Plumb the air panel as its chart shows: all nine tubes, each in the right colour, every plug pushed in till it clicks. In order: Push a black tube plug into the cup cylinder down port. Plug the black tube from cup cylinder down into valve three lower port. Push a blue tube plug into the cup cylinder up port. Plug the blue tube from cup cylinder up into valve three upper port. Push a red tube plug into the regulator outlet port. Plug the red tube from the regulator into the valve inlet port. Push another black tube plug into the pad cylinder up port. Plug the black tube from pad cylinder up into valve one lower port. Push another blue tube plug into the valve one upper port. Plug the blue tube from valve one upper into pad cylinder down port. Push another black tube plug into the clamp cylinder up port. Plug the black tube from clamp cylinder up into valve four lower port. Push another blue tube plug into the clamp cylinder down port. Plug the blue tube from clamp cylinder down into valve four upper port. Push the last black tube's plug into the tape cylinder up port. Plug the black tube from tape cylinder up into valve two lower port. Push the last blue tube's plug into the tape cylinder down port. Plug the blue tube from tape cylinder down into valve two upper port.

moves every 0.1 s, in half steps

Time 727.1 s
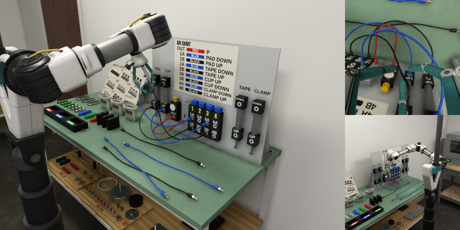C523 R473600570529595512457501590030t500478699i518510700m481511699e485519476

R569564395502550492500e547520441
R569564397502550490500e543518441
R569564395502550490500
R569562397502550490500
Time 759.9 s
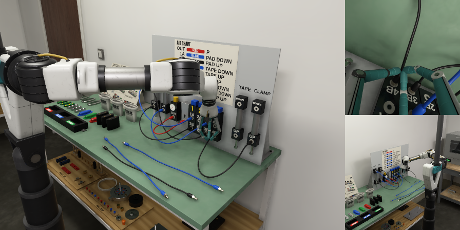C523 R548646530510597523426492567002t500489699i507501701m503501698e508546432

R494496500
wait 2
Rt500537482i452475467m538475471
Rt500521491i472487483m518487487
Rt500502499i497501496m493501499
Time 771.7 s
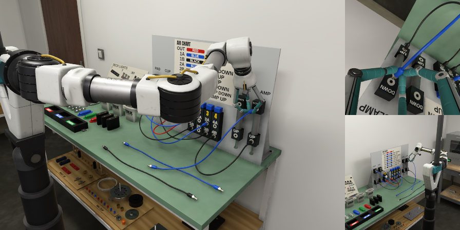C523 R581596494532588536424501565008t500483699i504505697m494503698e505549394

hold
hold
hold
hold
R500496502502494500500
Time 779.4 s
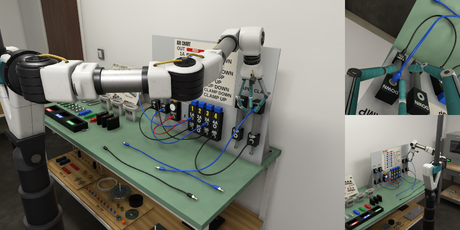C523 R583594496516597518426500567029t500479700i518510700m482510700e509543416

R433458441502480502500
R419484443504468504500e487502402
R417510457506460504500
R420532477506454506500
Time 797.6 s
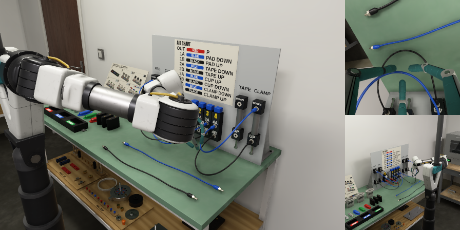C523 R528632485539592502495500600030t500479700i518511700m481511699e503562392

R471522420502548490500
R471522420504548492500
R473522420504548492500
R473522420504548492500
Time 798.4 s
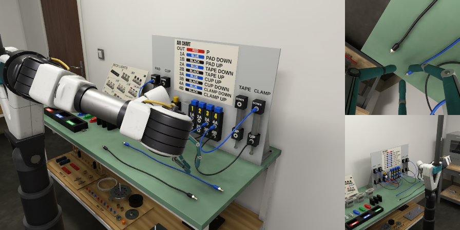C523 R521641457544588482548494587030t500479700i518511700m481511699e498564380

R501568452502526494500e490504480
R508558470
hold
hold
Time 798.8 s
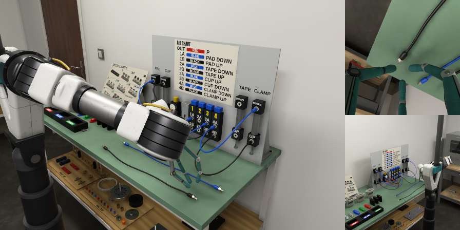C523 R522652449543587477560491579030t500479700i518511700m481511699e497565378

hold
R496498500
hold
R496502500
R496526502500504500500
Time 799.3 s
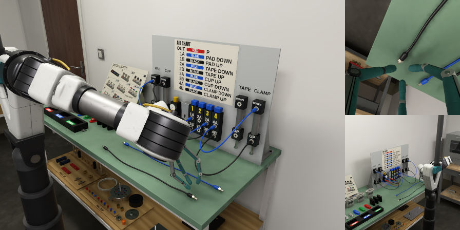C523 R522653449543587477560491579030t500479700i518511700m481511699e497565378

R496550504500506500500
R498560504
R498552502t500503500i497498500m502499500
R498534500t500505500i495497500m504498500
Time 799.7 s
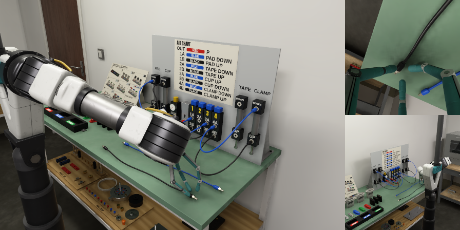C523 R522662449542587475562492578027t500480700i517510700m482510699e497569381

R496520500t500505500m504498500
R496514502t500505500i495497500m504498500
R496512502t500499500i495497500m504498500
Ri501500500m504498500
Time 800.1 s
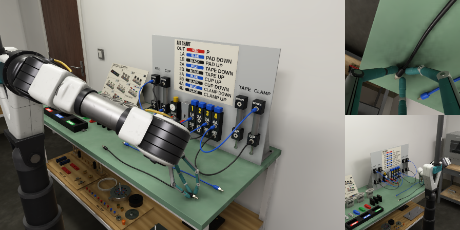C523 R522664450543587476562491578016t500483700i508507699m487507699e497570382

Rm504498500
Rm504498500
Rm504497500
Rt500504499i499497500m505497498
Rt500513496i487490495m515490493
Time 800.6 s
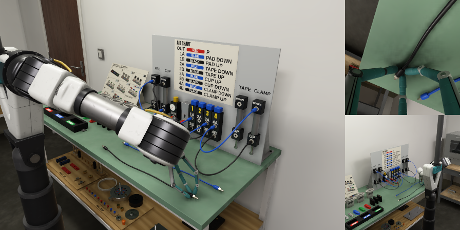C523 R522664450543587476562491578012t500483699i508507698m492506699e497571382

R498496496t500522492i477484489m526484487
R498486498t500524490i474483486m525483486
R498474498t500525490i476483487m522482487
R498460500t500518494i485487492m512486493
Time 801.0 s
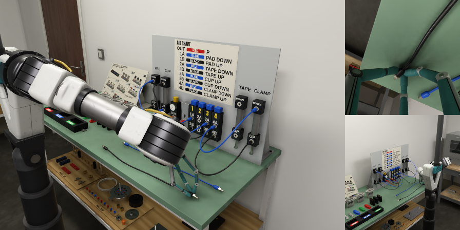C523 R522662449543587476562491578007t500485698i505506697m496506698e497570381

R496450500t500516495
R496446500i486486492m512485493
R498458500m511485493
hold
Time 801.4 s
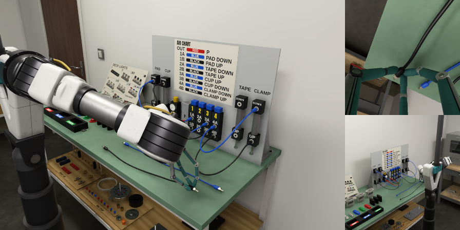C523 R522655449543587476562491578007t500484698i505506697m496505698e497567379

hold
R496496500
Rt500518494i486485492m510484493
hold
hold
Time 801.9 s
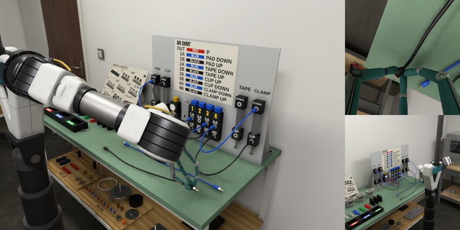C523 R522655449543587476562491578007t500484699i505506697m496505698e497567379

R500476504500494500500
R502454508500488500500
R510432520498476500500t500519494i487485493m509484494
R516424530498464500500
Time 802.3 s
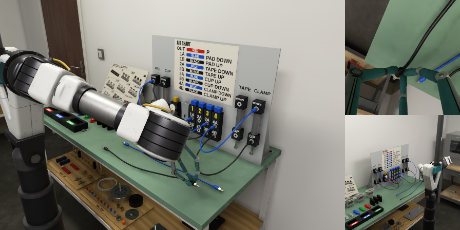C523 R522651450543587477559491580007t500484699i505505697m496505698e497565378

R525424540496456500500
R527428546496454502500t501520493m509484494
R529432548496454502500
R531434550498454500500
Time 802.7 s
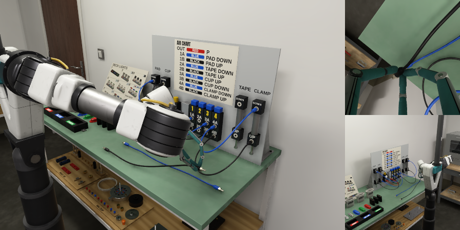C523 R527637458547587488535494593007t500483699i504505698m495504698e497561377

R531434550498452500500i489485493m508484494e500468492
R531434550498452500500e500470494
R531434550498452500500
R533436552498452500500
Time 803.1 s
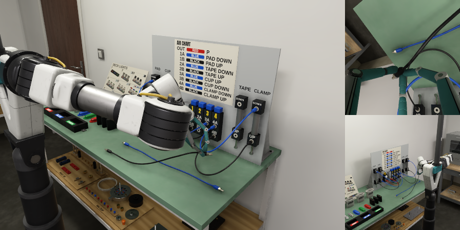C523 R533627467549587500508495600007t500483699i504505698m495504698e498557377

R535438552498452500500
R539442555498452500500
R541450557498452500500t501520493i490484493m507484495
R547458561498452500500
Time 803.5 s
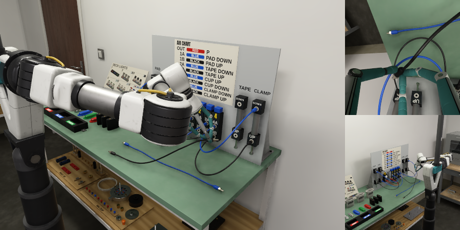C523 R540618477547588512481497598007t500483699i504505698m495504698e498555378

R551472563498454502500
R555480563498454500500
R557492563498454500500
R557502563498452500500
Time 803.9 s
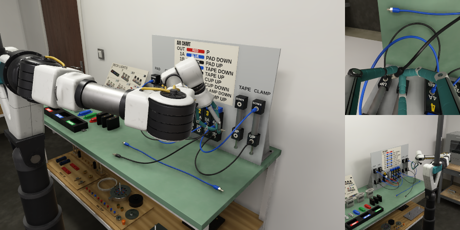C523 R548615487542588521459498591007t500483699i504505697m494503698e501555383

R557512561498452500500i491483493m507485495
R557522561498452500500
R557538559498456500500t501522492i490482492m508485494
R555556557498462500500
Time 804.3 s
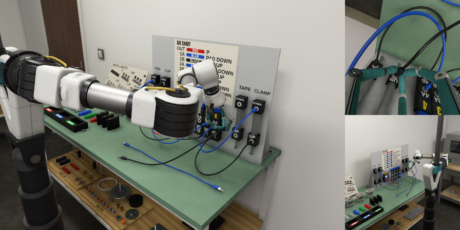C523 R558618499533589531433499574007t500483699i504504697m494503698e503557390

R547570549498474498500t501521493e513518552
R535576540500484498500t501523492i487480490m511483493e509524544
R520566528t501526490i485479488m514481491e504524532
R512554516i483478488m515480490e502522522
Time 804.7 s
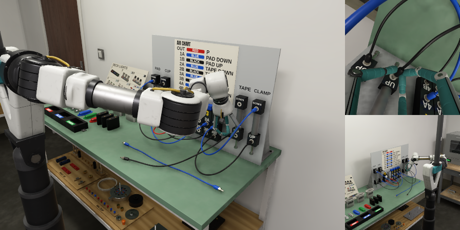C523 R565629506529589534425499566007t500482699i504504697m494503698e505560399

R504532508t501520493i492483493m507486495
R500514504m506486495
hold
Ri493484494
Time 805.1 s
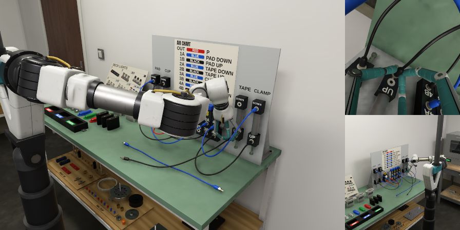C523 R566635508529589535424499565007t500482699i504504697m494502698e505562400

hold
hold
R498498502502494496500t501522492
R500498504506486494500
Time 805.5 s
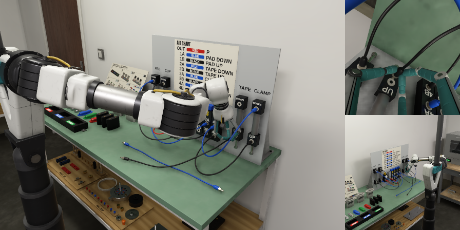C523 R566635508529589535424500565007t500482699i504504697m494502698e505562400

R502498508
R504496510t501521493
R506496512
R506496512
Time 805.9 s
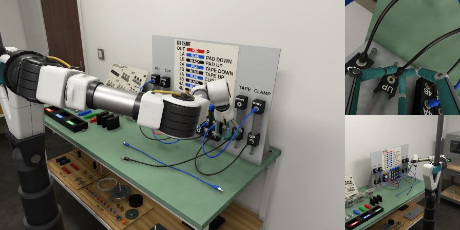C523 R568635510529587539421500561007t500482699i504504697m494503698e505562400

R508496512
R508496514
R510496514
R508496514
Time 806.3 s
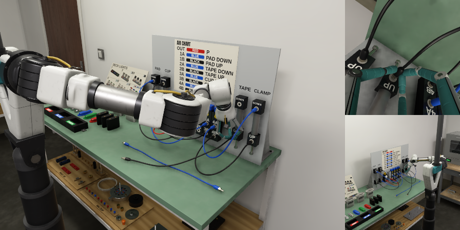C523 R569635512529587539421500561007t500482699i504504697m494503698e506563402

Rt501523492i489482492m509484494
R504496508t501526490i486480489m512482492
Rt501527490i483478488m514481491
hold
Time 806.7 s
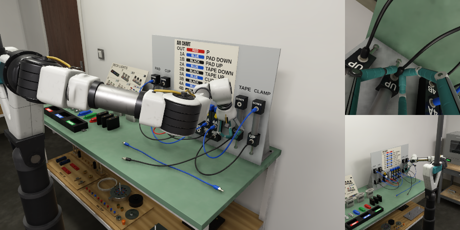C523 R570635513529588538421500561007t500482699i504504697m495503698e506563404

Rm513480491
hold
R498498502t500514496i491489495m507490496
R496498500t500501500i500500501m501500500
R494498498t500499500i501500500m499501500
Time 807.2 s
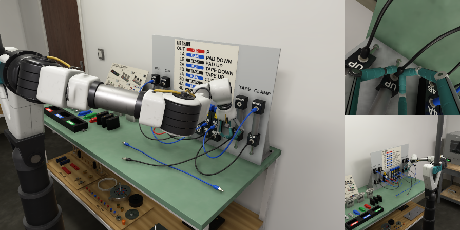C523 R570635513529587539421500561008t500481699i505505698m495503698e506563404

Rt500499500i501500500m498501500
Rt500498500i502500499m498501500
R494496498t500498500m498501500
R494496496496500502500t500495500i511505501m491505501
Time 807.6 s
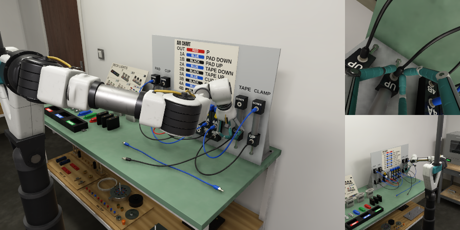C523 R570635513529587539421500561013t500478699i507506698m493504698e506563403

R492496494488504508500i511505501m490506501
R490496494482508514500t500498500i509504501
R488498494478510518500t500502500m496502500
R488498492476510520500t500503500i501500501
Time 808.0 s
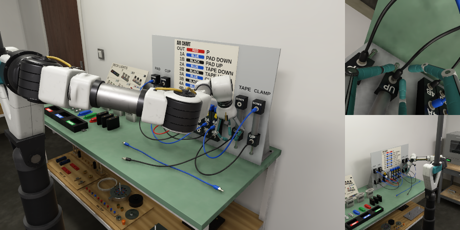C523 R569635511526591532422500563031t500475699i518510699m483510699e507562408

R488498490476510520500t500503500
R488496492480508516500t500504500i497498500m504498500
R490496494486506510500t500505500i496498500
R494496494t500504500i496498500m504498500
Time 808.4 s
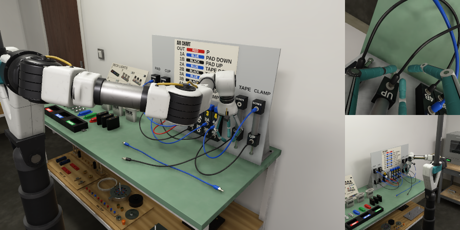C523 R567636509517597519426500567024t500481699i516509699m485509699e508560415

R498496496t500504500i496498500m504498500
Rt500504500i496498500m504498500
R500498500t500504500i496498500m504498500
R500498500t500504500i496498500m504497500
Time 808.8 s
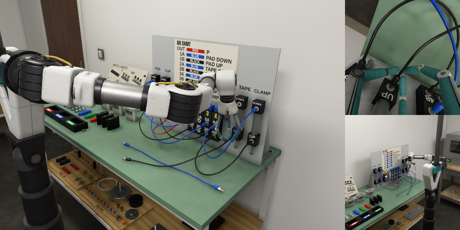C523 R567636508516597518426500567015t500485699i512507699m489507699e508560416

R500496500t500504500i496497500m504497500
Rt500504500i496497500m504497500
Rt500505500i495497500m504497500
R500494502t500506500i495497500m504496500
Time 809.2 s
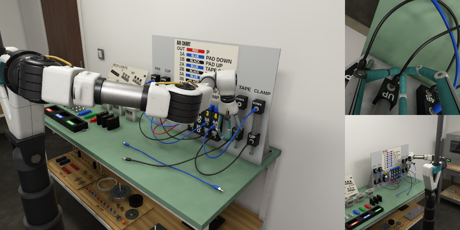C523 R567636508516597518426500567007t500489700i508505701m493505700e508560416

R500492504t500506499i494496499m505496499
R502492506t500502499i493495499m506495499
R504492510i496497498m506495499
R508494512m506495499
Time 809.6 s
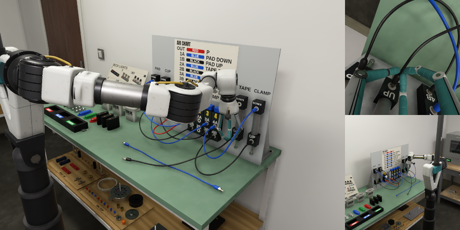C523 R568635509516597517426500568005t500488701i508505701m497504701e508560417

R508494514t500510496i487492494m510493495
R508494514t500526489i468482483m526482484
R508494516t500539480i453473469m540473470
R508494518t500542478i450471464m545470465
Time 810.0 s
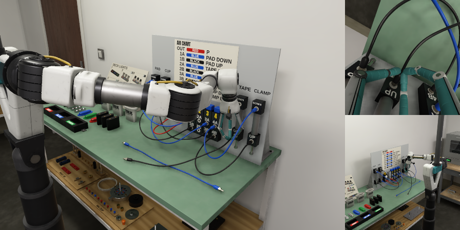C523 R569635509516597517426500568001t500490699i506503700m500504699e508560420

R510494518i450471465m544471466
R512494520
R514494524
R512494522
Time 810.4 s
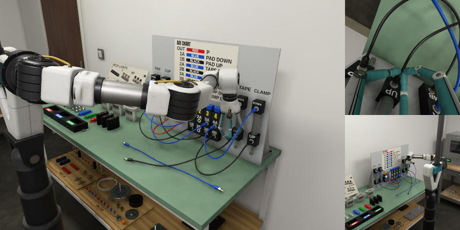C523 R570635510515597517427500568001t500490699i506503700m500504699e508560422

R504494514
R496494504
R494494500
R494496498
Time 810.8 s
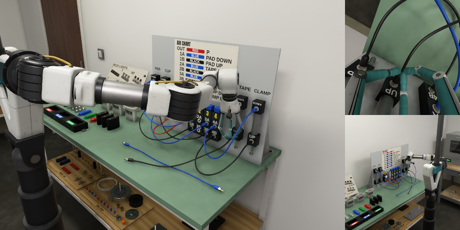C523 R569635510516597517427500568000t500490699i506503700m500503698e508560421

R494496500
hold
hold
Ri450472466m543472468
Rt500530486i462478477m531479479
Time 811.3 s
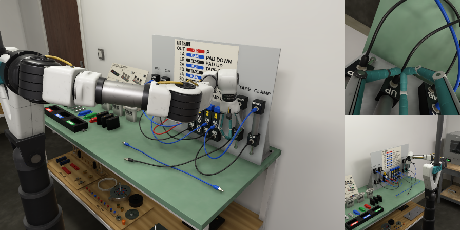C523 R569635510516597517426500568000t500490699i506503700m500503699e508560419

Rt500510496i487493493m507493494
Rt500495500i506504499m488504500
Rt500494501i508505500m485505501
Rt500493501i510505500m484505502
